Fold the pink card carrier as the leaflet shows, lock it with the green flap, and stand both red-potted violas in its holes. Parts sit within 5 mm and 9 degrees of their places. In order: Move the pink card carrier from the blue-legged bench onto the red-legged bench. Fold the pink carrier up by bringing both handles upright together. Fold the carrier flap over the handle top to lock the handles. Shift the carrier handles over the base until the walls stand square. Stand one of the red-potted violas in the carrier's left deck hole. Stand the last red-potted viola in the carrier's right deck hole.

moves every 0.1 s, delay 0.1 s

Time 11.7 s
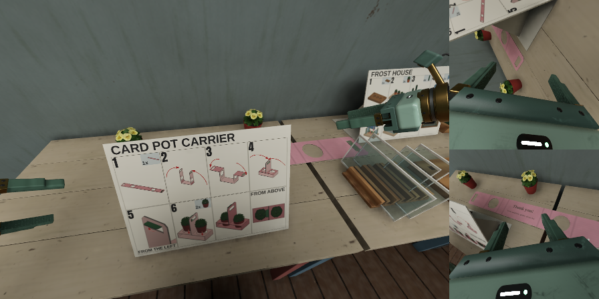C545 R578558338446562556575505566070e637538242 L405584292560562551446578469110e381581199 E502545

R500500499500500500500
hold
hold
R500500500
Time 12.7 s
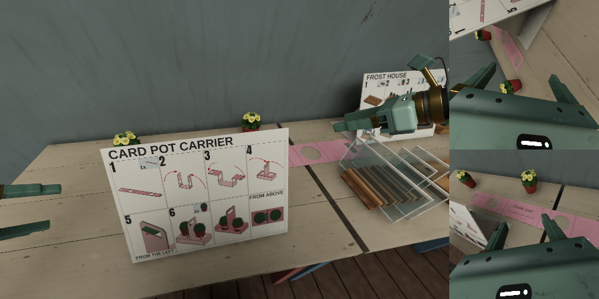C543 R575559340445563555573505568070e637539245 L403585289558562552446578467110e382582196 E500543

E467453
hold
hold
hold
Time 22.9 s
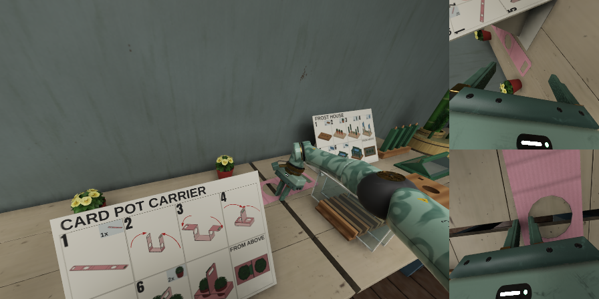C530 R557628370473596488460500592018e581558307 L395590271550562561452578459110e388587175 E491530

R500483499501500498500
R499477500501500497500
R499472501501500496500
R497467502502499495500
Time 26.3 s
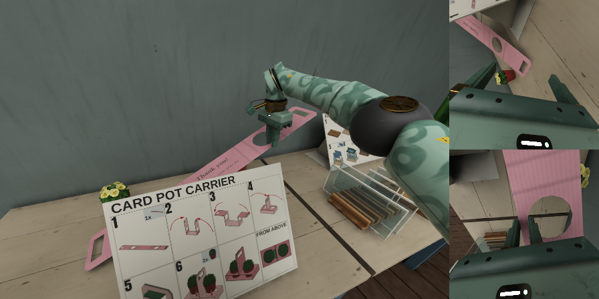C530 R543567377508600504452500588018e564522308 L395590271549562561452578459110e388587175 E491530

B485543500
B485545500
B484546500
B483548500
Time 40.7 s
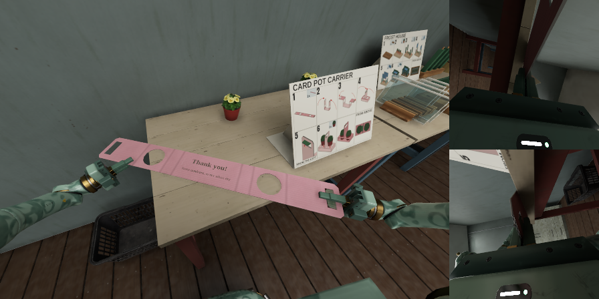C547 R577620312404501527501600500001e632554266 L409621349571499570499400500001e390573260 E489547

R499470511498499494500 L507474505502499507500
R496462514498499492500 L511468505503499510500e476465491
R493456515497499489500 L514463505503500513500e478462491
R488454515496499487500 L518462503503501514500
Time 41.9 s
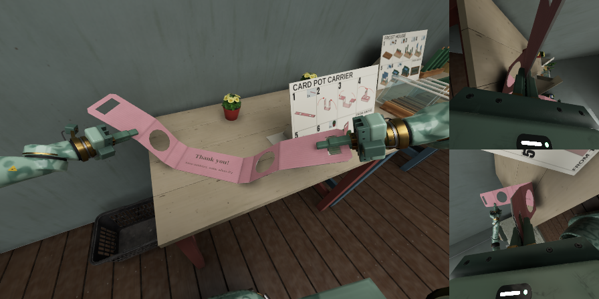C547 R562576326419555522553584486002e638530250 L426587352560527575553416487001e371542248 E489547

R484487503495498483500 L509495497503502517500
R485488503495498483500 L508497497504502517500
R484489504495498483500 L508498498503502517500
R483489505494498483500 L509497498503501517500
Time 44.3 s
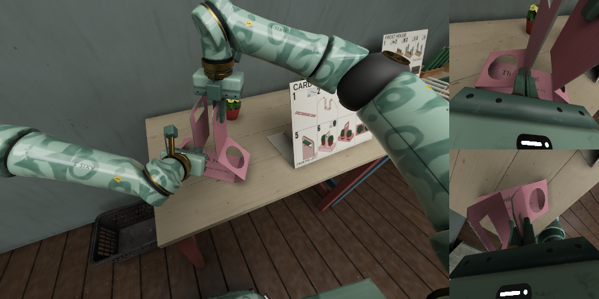C547 R497568342501600500597499474002e562529317 L480592337522549585597501475001e404532282 E489547

L499500502498499499513
Le502494500
hold
hold
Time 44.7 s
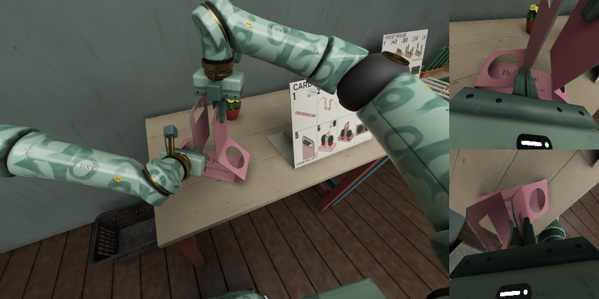C547 R497568342501600500597499474002e562529317 L480593337522549584597500475001e404532282 E489547

hold
hold
hold
hold
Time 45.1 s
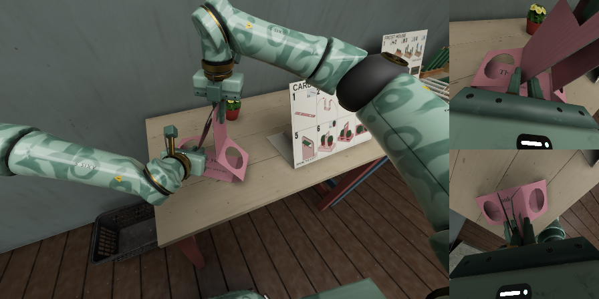C547 R497569342501600501597499474002e562529317 L480593338522549584597500475014e404532283 E489547

L501499500499501500504
L504499498500508500500
L507500497500515500508
L507500495500518500500
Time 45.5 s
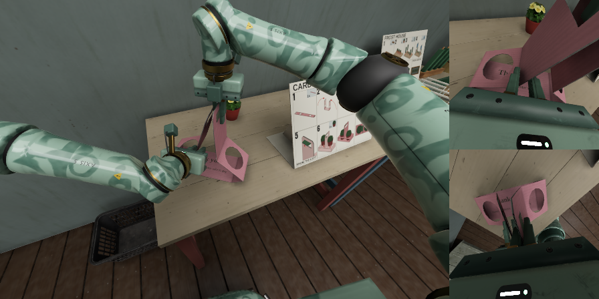C547 R497569342501600500597499475002e562529317 L480593338525550583596500471018e404531282 E489547

L505499495500519500511
L504499494500519500500
L504499494500519500516
L505499492500518500500
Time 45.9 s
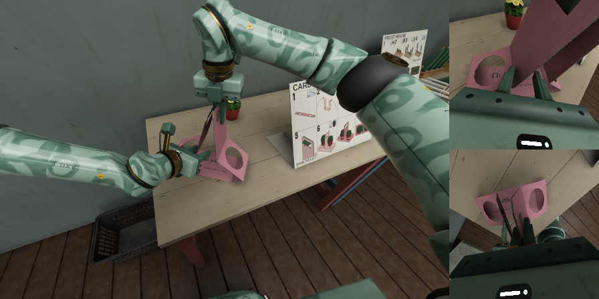C547 R497569342501600500597499475002e562529317 L483593336546550574585500447038e398528278 E489547

L505500491500518500526
L506500488500516500500
L505500488500512500500
R496501501 L500502492500507500500
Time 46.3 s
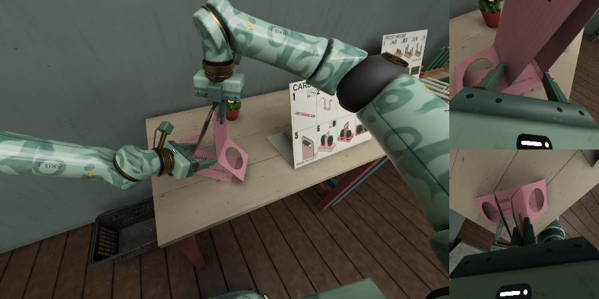C547 R497569342501600500597499475002e562529317 L485593333562550560569500428080e394527275 E489547

R493503502 L493505498
R489506502 L492508501
R486508503 L497510500499499500495
R485510503 L503511501499495500500
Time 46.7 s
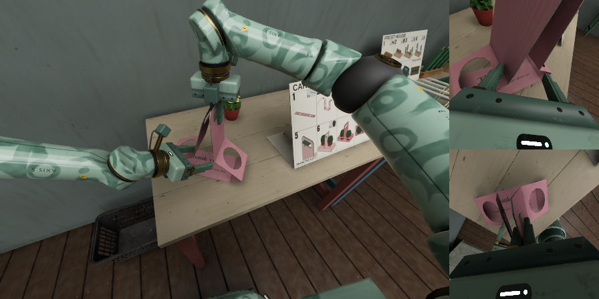C547 R494570343501600500597499475002e560530317 L483595331566550556565501424080e391529273 E489547

R485512503 L506512502500490500495
R486514503 L507512503500486500500
R487515503 L506512504500483500495
R488515502 L505511504500482500500
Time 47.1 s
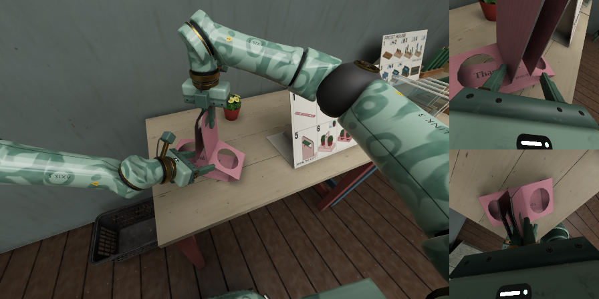C547 R488575345501600500597499475002e553532317 L484600332558550564574500432070e394534276 E489547

R489514502 L504510504500482500494
R491512501 L502508505501482500500
R494510501 L501507505501482500490
R496507500 L499505505500482500500
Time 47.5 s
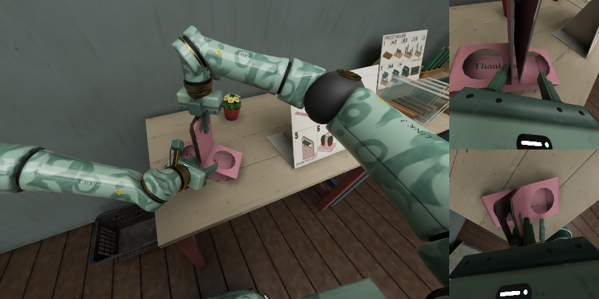C547 R484581346501600500597499475002e549536316 L486605334540550576588500453060e401542281 E489547

R497505500 L499503505500483500500
L499501503500489500500
hold
L500499500501499500500
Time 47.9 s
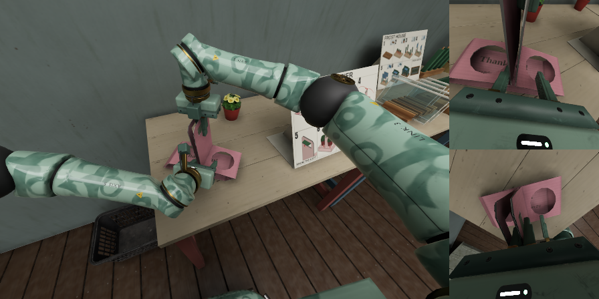C547 R483584346501600500597499475002e548537316 L485606336522551583597500474050e407548283 E489547

hold
hold
L499499500500500500482
R500499500 L498499500500500500466
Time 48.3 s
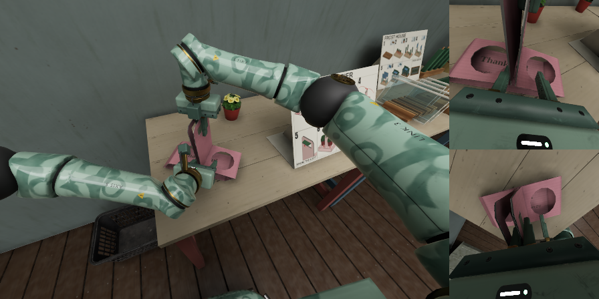C547 R483584346501600500597499475002e548537316 L485606336522550584597500475050e407549283 E489547

R500498500 L495499500
R497497500 L495499500500500500496
R498497500 L494500500500499500500
R499498500501501502516 L495500500
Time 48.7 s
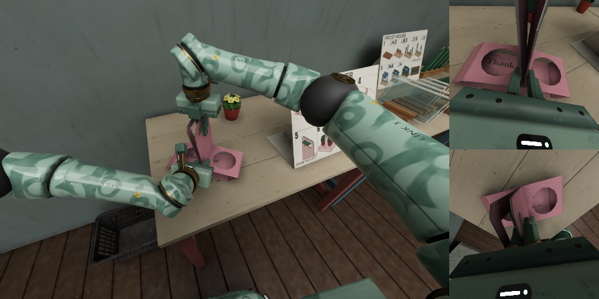C547 R483583346502600500597498476002e548537316 L483606336521550584597500475014e406548282 E489547

L497500500
hold
R500499500500501501500
R500498500
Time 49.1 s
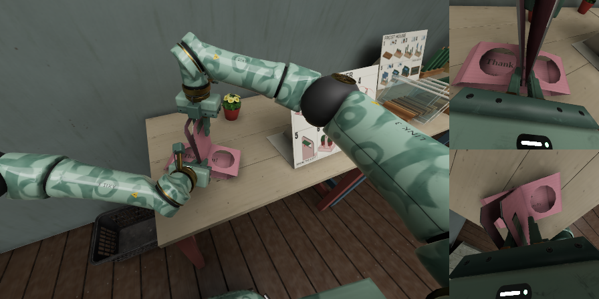C547 R483583346501600500597499475018e548537316 L482606337521550584597500476014e405548282 E489547

R500489500
R500478500
R499464499
R499455499 L500500499
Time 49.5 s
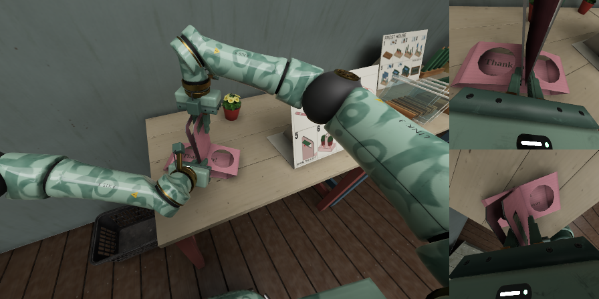C547 R483579346500600500597500474018e548534316 L481606337521550584597500476014e405548282 E489547

R501452499501500503500
R502457498501500506532 L500500499500500500493
R504474498502499510500e520500502 L500500500500500500493
R505492498503499514500 L500500500
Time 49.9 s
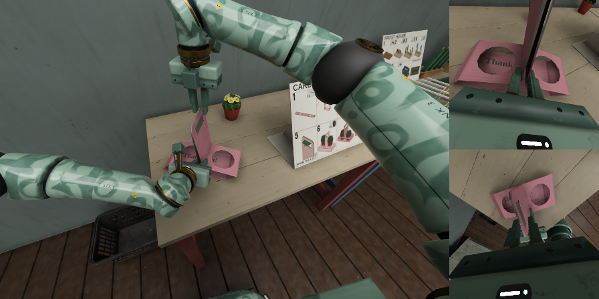C547 R483561346496600501597504475029e549523315 L481606336521550584597500476006e405548282 E489547

R506503498504500516500 L500500500500500501495
R507505497504500517500
R506505497504500517500 L500500499500500500500
R506505497504500517500
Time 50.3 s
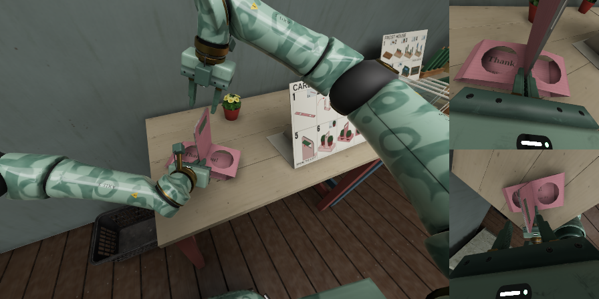C547 R485559345474596506593526476050e562533317 L481606336520550584597501476003e405548282 E489547

R506505497505499517500 L500500500
R506505497504499516500
R505504498503499513500
R503502498502500509500
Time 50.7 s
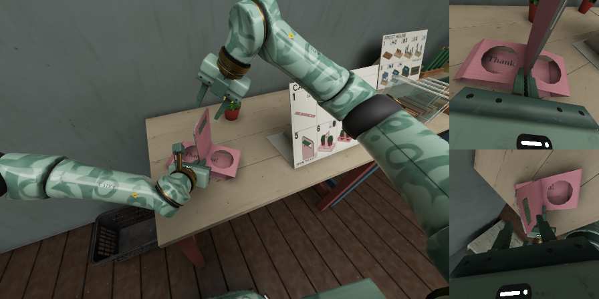C547 R488562344452587512584550479050e574547315 L481607336521550584597500476003e404548282 E489547

R501501498501500505500
hold
hold
hold
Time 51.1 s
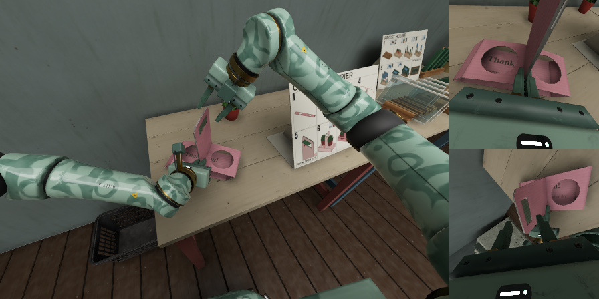C547 R489562343444582514579557480050e578553313 L481606337521550584597500476003e404548282 E489547

hold
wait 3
R493510501
R485520504
R483522505
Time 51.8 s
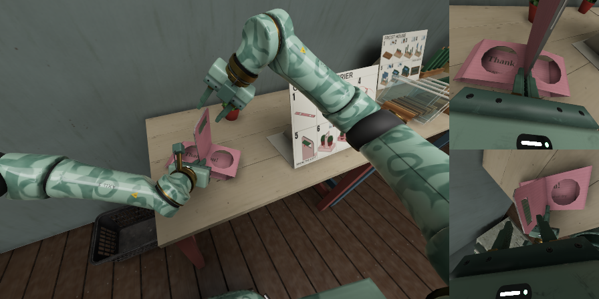C547 R488564344444582514580557480050e577553313 L481606337521550584597500476003e404548282 E489547

R487517504501500500490
R491513502
R493509501
R496504501
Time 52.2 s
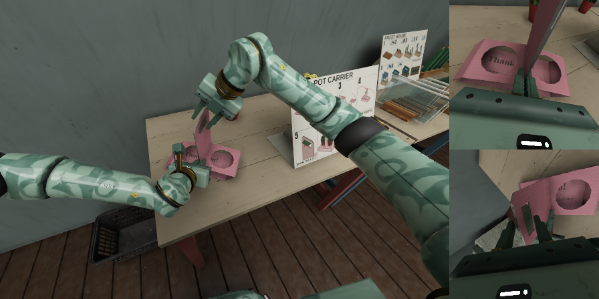C547 R482572345445582514580557480040e573557313 L481607336521550584597500476003e404548282 E489547

hold
hold
R500500499500500500472
R500500499
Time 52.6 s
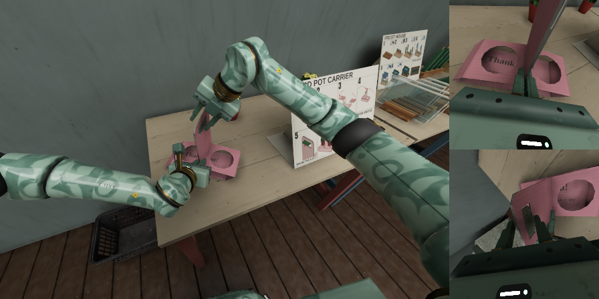C547 R481573346445582514580557481040e572558313 L481607337521550584597500476003e405548282 E489547

hold
hold
R500499500501500503500
R498498500502500508500
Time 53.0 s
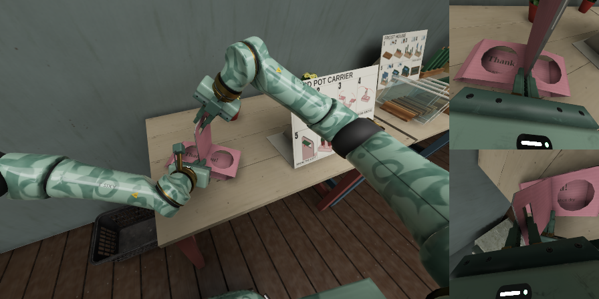C547 R481573346445582514580557481015e572558313 L481607336521550584597501476003e405548282 E489547

R497497500503500513500
R496496500504500517500
R496496500505500519500e509536483 L501499499
R497496500505500520509
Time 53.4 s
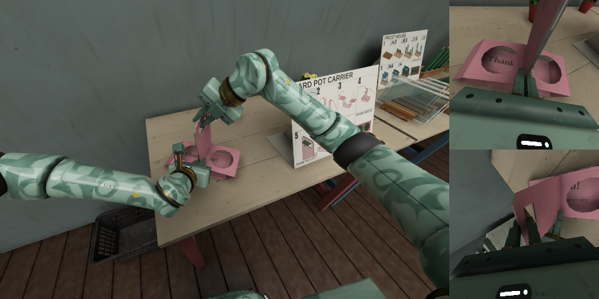C547 R480572346431570517568571483015e575565310 L481607337520550584597501476003e405548282 E489547

R497496500505500520500
R498496500505500520500
R498496500505500520500
R498495499505500520500
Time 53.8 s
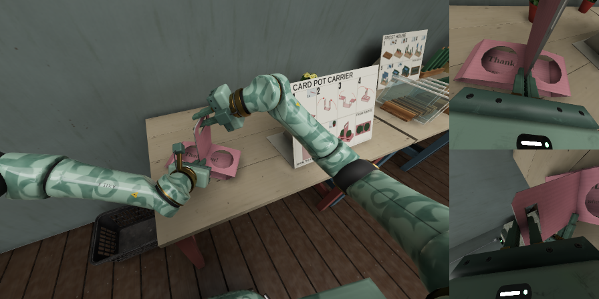C547 R479571346415548521547588489018e578579302 L481606336520550584597501476003e405548282 E489547

R498495499505500520500
R499495499505500520500
R499496500504500520500
R499496500504500518500
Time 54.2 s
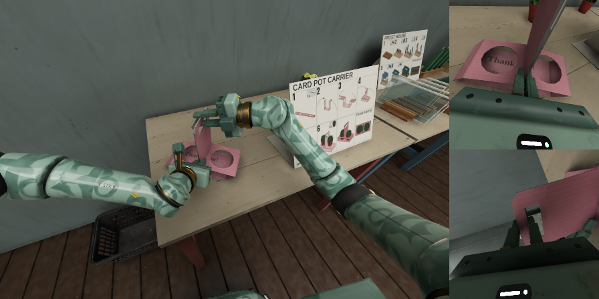C547 R479569346405522523521598496018e578591292 L481606336521550584597500476003e405548282 E489547

R499496499503501515500
R499497499503501512500
R499497499502500509500
hold
